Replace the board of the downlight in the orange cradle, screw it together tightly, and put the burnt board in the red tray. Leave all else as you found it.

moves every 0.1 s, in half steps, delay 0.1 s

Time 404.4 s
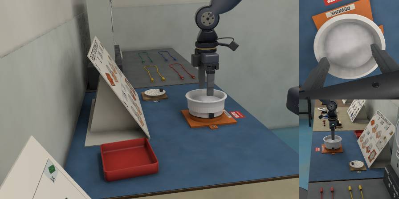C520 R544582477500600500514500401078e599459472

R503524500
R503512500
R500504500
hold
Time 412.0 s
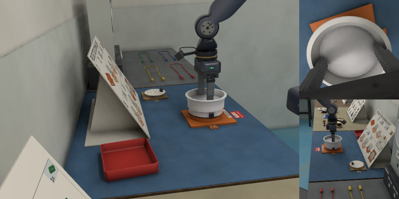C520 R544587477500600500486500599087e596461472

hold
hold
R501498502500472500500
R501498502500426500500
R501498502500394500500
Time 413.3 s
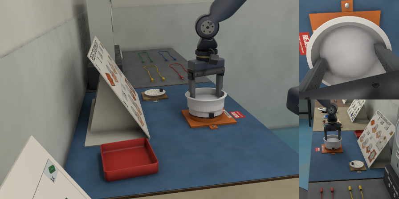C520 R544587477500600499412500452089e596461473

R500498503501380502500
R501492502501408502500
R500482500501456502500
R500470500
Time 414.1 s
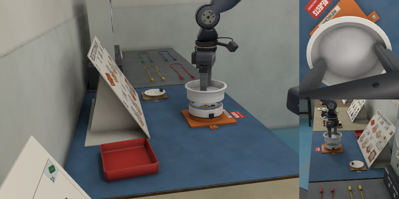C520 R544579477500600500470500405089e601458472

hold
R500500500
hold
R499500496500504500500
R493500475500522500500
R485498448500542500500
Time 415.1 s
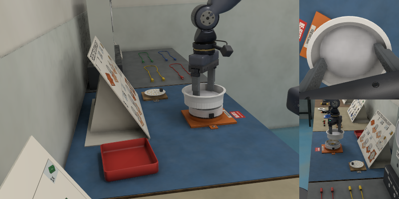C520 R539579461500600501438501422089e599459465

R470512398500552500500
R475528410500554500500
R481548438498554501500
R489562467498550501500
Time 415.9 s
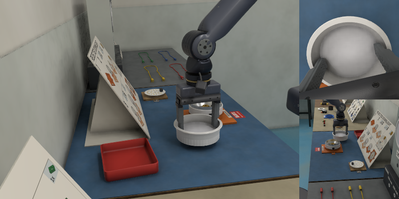C520 R531595435500600500402500478089e585472450

R501512502500500500500
hold
hold
R501500502500500500490
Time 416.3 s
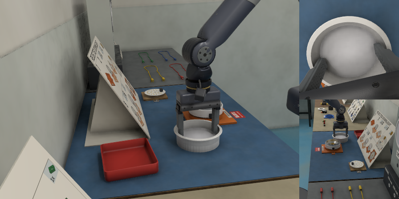C520 R531598435500600500402500479089e583474450

R501500502500500500490
R501500502500500500490
R501498502500500500486
R501498502
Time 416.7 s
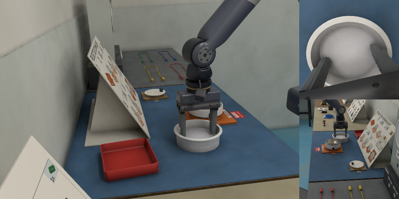C520 R531598435500600500402500479072e583474450

hold
R501488502
R501468502499502498500
R504450512499526498500
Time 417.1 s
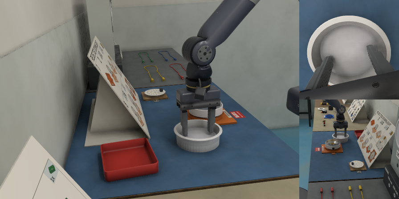C520 R531597435500600500402500479065e583473450

R509440531500564500500
R519450556500590500500
R528472583500598500500
R533488599500598500500
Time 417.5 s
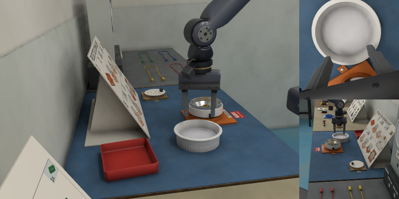C520 R534586444500600500404500529065e590466455

R534496603502596499500
R533498599502598499500
R529500592500598500500
R525500577500598500500
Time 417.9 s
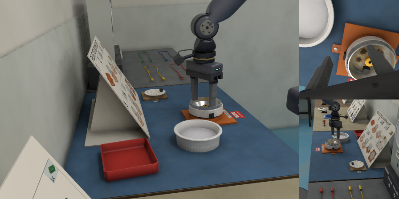C520 R540585465500600500449500586065e595462466

R521500562500600500500
R514498540502576499500
R507498518502536499500
R501500504500508500500
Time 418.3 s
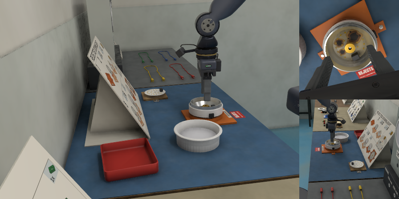C520 R544585477500600500508500600065e597460472

hold
hold
R502514499
R502530499
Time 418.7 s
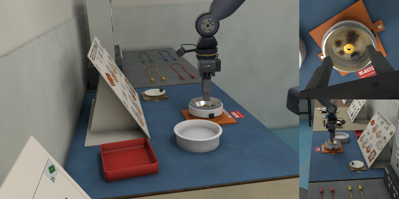C520 R544585477500600500509500600065e597460472

R500532500
R500524500
R501514502
hold
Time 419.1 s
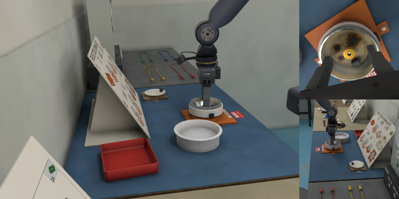C520 R544592477500600500509500600065e593463473

hold
hold
R500498500500500500512
hold
hold
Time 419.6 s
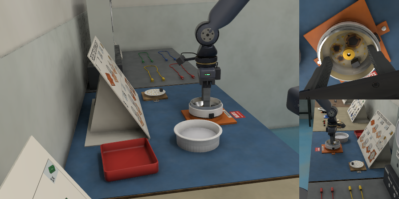C520 R544592477500600500509500600071e592463473

hold
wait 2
R502480499
R504462505500506500500
R508456529500536500500
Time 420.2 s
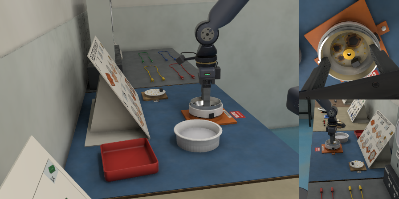C520 R544590477500600500509500600074e594463473

R513462561500568500500
R517478592500588500500
R523492612500598500500
R524502617500598500500
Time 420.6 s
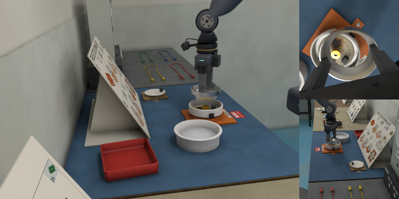C520 R546583489500600500550500586074e600459478

R524510611500598500500
R518532590502600499500
R511552563502594499500
R506562533502574499500
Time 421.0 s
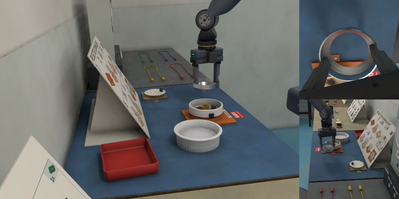C520 R550586512500600500596500529074e600461489

R503556513500548500500
R501544502501524502500
R502530499
R502514499
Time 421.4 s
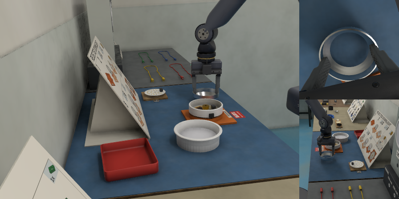C520 R551598517500600500599500490074e593468495

hold
R502500499500500500500
hold
R502500499500500500490
R502500499500500500490
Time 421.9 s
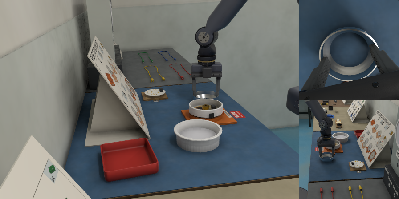C520 R551599516500600500599500489074e592469495

R500500500500500500490
R500500500500500500463
hold
hold
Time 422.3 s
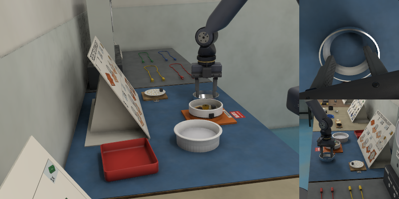C520 R551600516500600500599500489048e592469495

hold
hold
R502494499500498500500
R500476497500490500500
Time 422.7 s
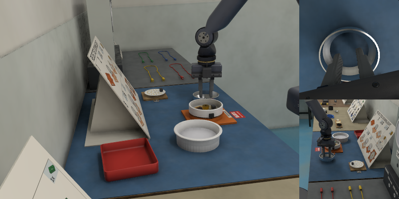C520 R551600516500600500599500489027e592469495

R499454493500478500500
R494444467500456500500
R488448433500438500500
R481468402500430500500
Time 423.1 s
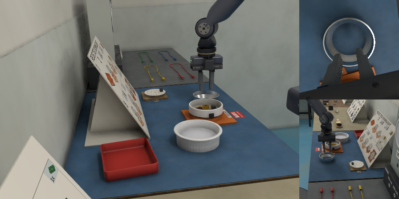C520 R550590511500600500599500514027e596464491

R480490388500430500500
R480500388500428500500
R482500397500428500500
R484504416497430500500
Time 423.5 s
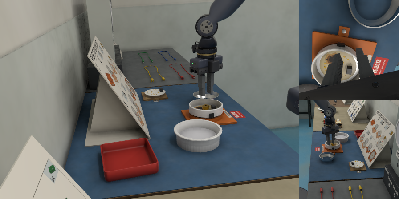C520 R546588488500600501578499563027e597461479

R489508437497434500500
R492506468498458501500
R497502490
hold
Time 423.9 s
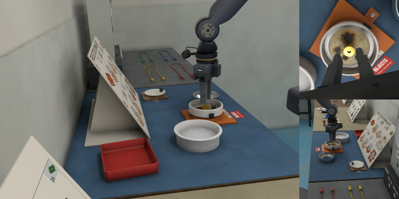C520 R544589477500600500548500588027e595462472

hold
R503514500
R503526500
R500526500
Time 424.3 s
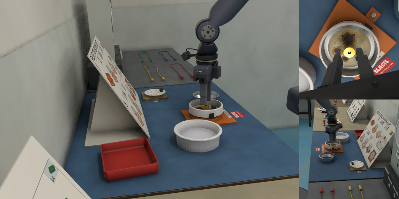C520 R544591477500600500549500587027e594462473

R500520500
hold
hold
hold
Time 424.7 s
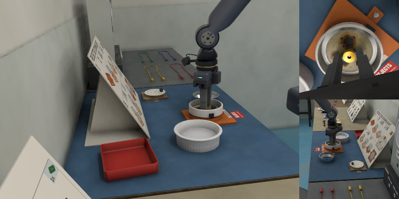C520 R544594477500600500549500587027e591465473

R500500500500500500473
hold
hold
hold
hold
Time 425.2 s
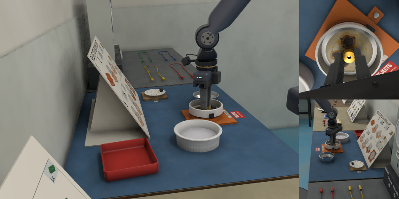C520 R544594477500600500549500587020e591465473

hold
R501498502500450500500
R501498502500400500500
R501498502500382500500
R501498502501380502500
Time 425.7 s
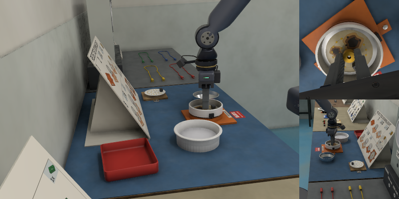C520 R544594477500600500503500600020e591465473

R501498502501382502500
R501498502503388500500
R500498500502428499500
hold
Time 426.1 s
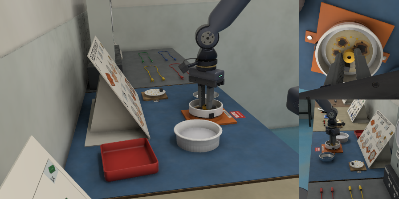C520 R544594477500600500429500570020e591465473

R501500502500496500500
hold
hold
R501498502501500502510
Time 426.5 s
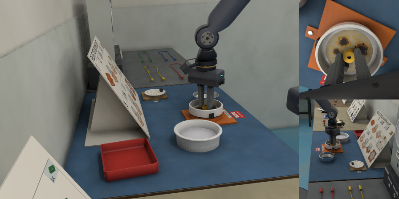C520 R544594477501600500425501567020e591465473

R501498502501500502507
hold
R500500500
R500500500500508500500
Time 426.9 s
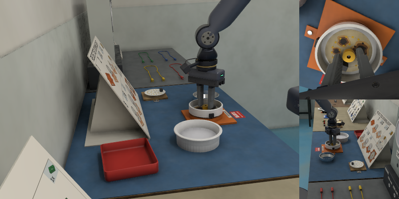C520 R544594477500600501425500567027e591465473

R500500500500550500500
R502498499500594500500
R502498499498616501500
R501500502498620501500
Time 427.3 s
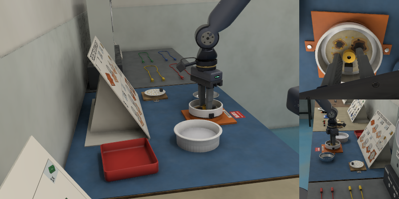C520 R544594477500600501463499593027e591465473

R501500502499620498500
R500500500499612498500
R500498500500572500500
hold
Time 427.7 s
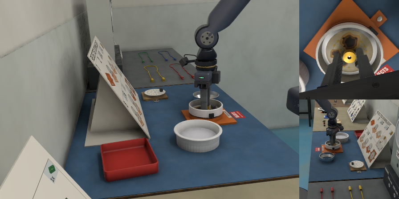C520 R544594477501600500545500590027e591465473

hold
hold
R503500500500500500473
hold
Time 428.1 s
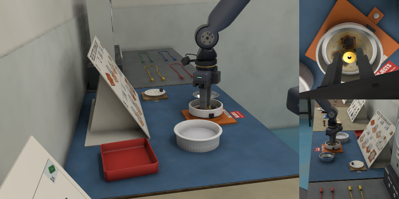C520 R544594477500600500548500588026e591465473

hold
hold
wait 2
R500500500500450500500
R500498500500400500500
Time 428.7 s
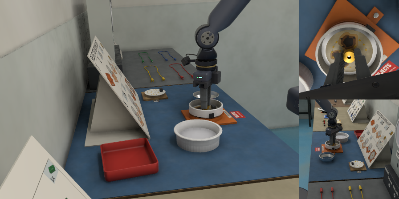C520 R544594477500600500545500589020e591465473

R500500500500382500500
R501500502500380500500
R501500502500380500500
R501500502500388500500
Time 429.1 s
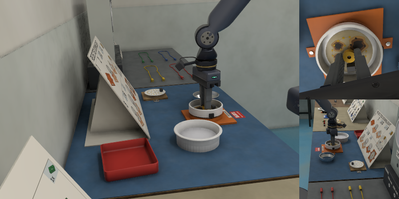C520 R544594477500600500459500591020e591465473

R501500502500432500500
R501500502500474500500
hold
hold
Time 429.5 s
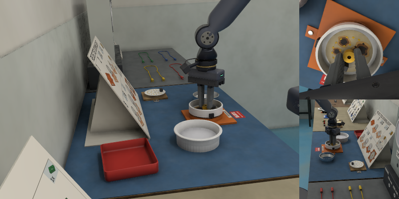C520 R544594477500600500425500566020e591465473

R501500502500502500510
R501500502500502500506
hold
hold
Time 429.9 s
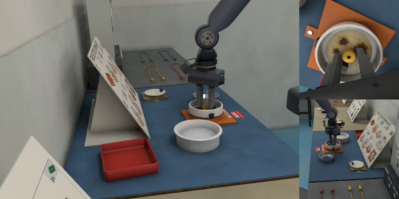C520 R544594477501600500425500566027e591465473

R500498500500508500500
R500494500500548500500
R500490500500590500500
R503492500500608500500
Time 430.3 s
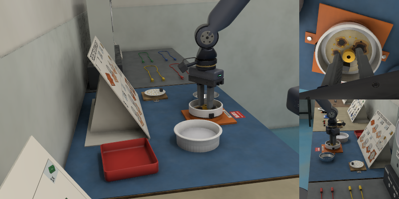C520 R544594477501600500444500583026e591465473

R503496500500612500500
R500500500500616500500
R500500500500614500500
R500500500500612500500
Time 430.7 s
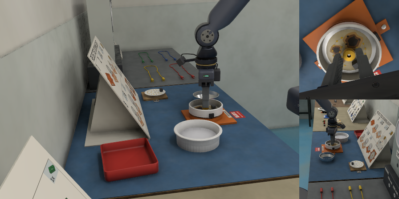C520 R544593477501600500525500597026e592464473

R503498500500614500500
R503498500500614500500
R500500500500614500500
R500500500498614501500
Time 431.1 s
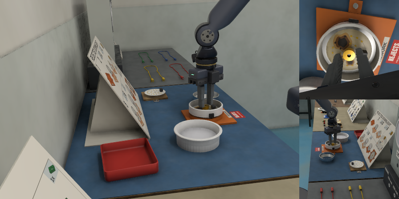C520 R544593477501600500589499545026e592464473

R500500500500614500500
R503498500500614500500
R501500502500614500500
R501500502500612500500
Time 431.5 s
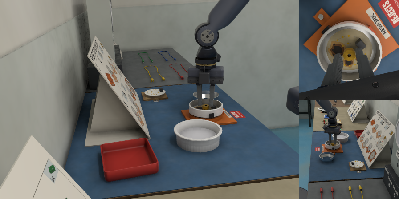C520 R544593477500600500592500462026e592464473

R500500500500614500500
R502500499500616500500
R502500499500606500500
R501500502500564500500
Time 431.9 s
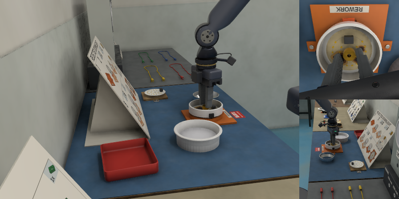C520 R544593477500600500532500405026e591464473

R501500502500524500500
hold
hold
R500500500500498500492
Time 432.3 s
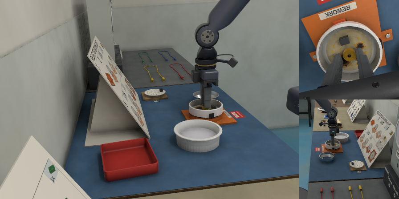C520 R544593477500600500513500401026e591464473

hold
hold
R501498502500500500495
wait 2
R501498502501450502500
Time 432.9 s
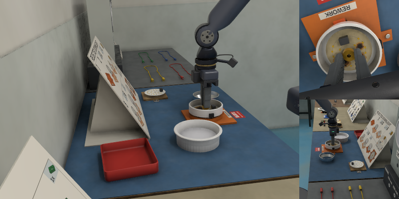C520 R544593477501600500514500401021e591464473

R501498502501400502500
R501498502500380500500
R501498502500380500500
R501500502501380502500
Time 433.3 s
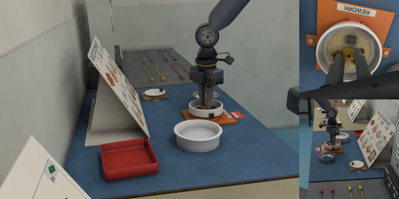C520 R544593477500600500566500425021e591464473

R501500502501382502500
R501498502500380500500
R501498502500380500500
R500498500501380502500
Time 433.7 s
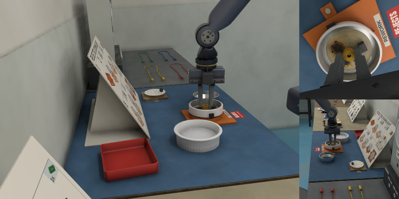C520 R544593477500600500600500505021e591464473

R500500500501380502500
R498500501500380500500
R500498503500380500500
R500498503501382502500
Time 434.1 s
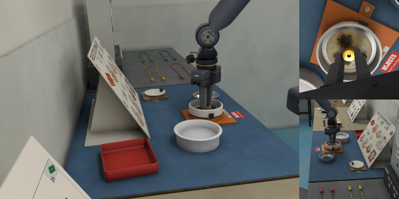C520 R544593477501600500558500582021e591464473

R500500500501382502500
R500500500501378502500
R498498501500380500500
R500498500500382500500
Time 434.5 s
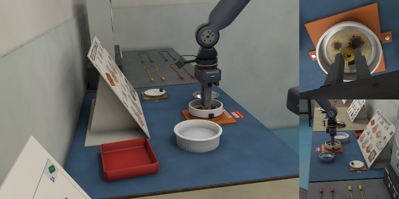C520 R544593477500600500472500596021e592464473

R500500500501382502500
R501500502501380502500
R501498502500380500500
R501498502500380500500
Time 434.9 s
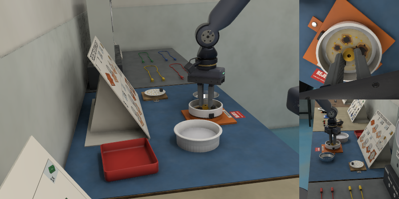C520 R544593477500600500408500539021e591464473

R501498502500380500500
R500498500500380500500
R502498499501380502500
R503498500501380502500
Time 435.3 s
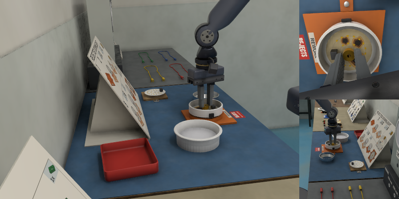C520 R544593477501600500412501452021e591464473

R501498502500390500500
R501498502500430500500
R500498500500474500500
hold
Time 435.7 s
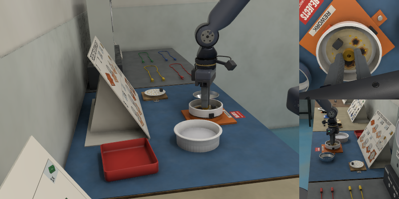C520 R544593477500600500468500405021e592464473

hold
R501500502500500500510
R501500502500500500506
hold
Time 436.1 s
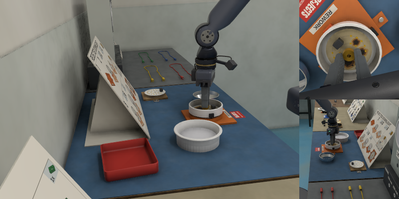C520 R544593477500600500470500405023e591464473

R502498499
R502498499500508500500
R502498499500550500500
R501498502500594500500
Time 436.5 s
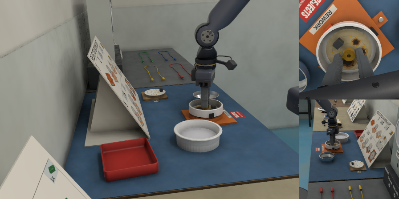C520 R544593477500600500468500405027e592464473

R501498502500616500500
R501498502500618500500
R502498499500620500500
R502498499500620500500
